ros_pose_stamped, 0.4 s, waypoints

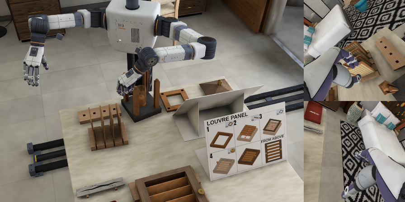R 669 -272 1131, 0 0 -100, 100 0 0, 96, tips 15 -12 123, 21 106 124, 4 106 125, -13 107 122, -28 104 102. L 571 101 1022, 1 -2 -100, -54 84 -2, 23, tips 15 -28 124, 24 -66 125, 6 -66 125, -10 -40 66, -21 -39 59. Base. Camera 1735 462 2125, -71 -14 -69, -21 98 2
right_pose: {position: {x: 0.6686, y: -0.2725, z: 1.1311}, orientation: {x: -0.707, y: -0.707, z: 0.001, w: 0.000}}
right_gripper: {position: 0.0960}
right_thumb: {thumb_x: 0.0150, thumb_y: -0.0121, thumb_z: 0.1231}
right_index: {index_x: 0.0211, index_y: 0.1057, index_z: 0.1242}
right_middle: {middle_x: 0.0040, middle_y: 0.1063, middle_z: 0.1253}
right_ring: {ring_x: -0.0125, ring_y: 0.1067, ring_z: 0.1216}
right_little: {little_x: -0.0281, little_y: 0.1044, little_z: 0.1022}
left_pose: {position: {x: 0.5710, y: 0.1008, z: 1.0223}, orientation: {x: -0.283, y: 0.959, z: -0.013, w: 0.001}}
left_gripper: {position: 0.0228}
left_thumb: {thumb_x: 0.0153, thumb_y: -0.0282, thumb_z: 0.1239}
left_index: {index_x: 0.0236, index_y: -0.0660, index_z: 0.1252}
left_middle: {middle_x: 0.0064, middle_y: -0.0660, middle_z: 0.1252}
left_ring: {ring_x: -0.0100, ring_y: -0.0405, ring_z: 0.0658}
left_little: {little_x: -0.0215, little_y: -0.0387, little_z: 0.0593}
base: {forward: 0.0000, left: 0.0000, turn_left: 0.000}

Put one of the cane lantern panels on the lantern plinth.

right_pose: {position: {x: 0.6678, y: -0.2725, z: 1.1316}, orientation: {x: -0.707, y: -0.707, z: 0.000, w: 0.000}}
right_thumb: {thumb_x: 0.0149, thumb_y: -0.0120, thumb_z: 0.1231}
left_pose: {position: {x: 0.6311, y: 0.0772, z: 0.9944}, orientation: {x: -0.237, y: 0.971, z: -0.024, w: 0.005}}
left_gripper: {position: 0.0150}
left_thumb: {thumb_x: 0.0153, thumb_y: -0.0321, thumb_z: 0.1234}
left_index: {index_x: 0.0236, index_y: -0.0626, index_z: 0.1247}
left_middle: {middle_x: 0.0064, middle_y: -0.0620, middle_z: 0.1250}
left_ring: {ring_x: -0.0101, ring_y: -0.0405, ring_z: 0.0654}
left_little: {little_x: -0.0211, little_y: -0.0387, little_z: 0.0595}
